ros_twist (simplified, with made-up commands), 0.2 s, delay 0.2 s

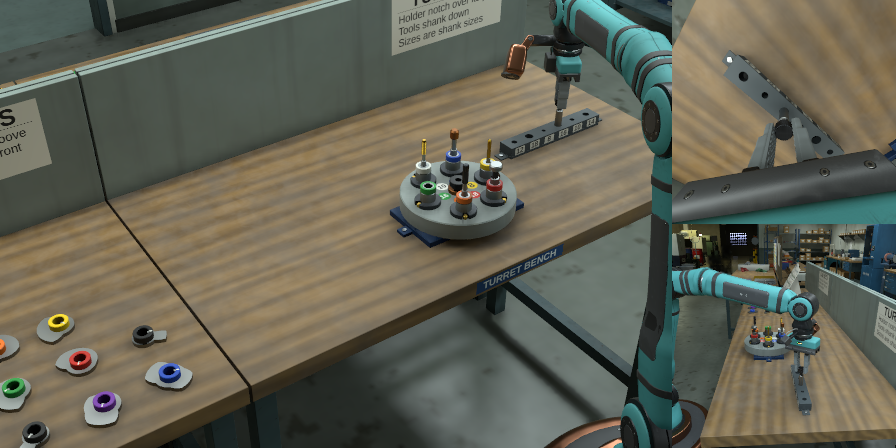R 731 -263 93, 0 0 -100, -87 50 0, 23. Base. Camera -675 1038 1102, 72 -37 -59, -47 -88 -3

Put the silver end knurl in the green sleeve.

twist: {linear: {x: -0.052, y: 0.167, z: 0.113}, angular: {x: 0.00, y: 0.00, z: 0.00}}
gripper: {position: 0.000}
cmd_vel: {linear: {x: 0.000, y: 0.000}, angular: {z: 0.00}}
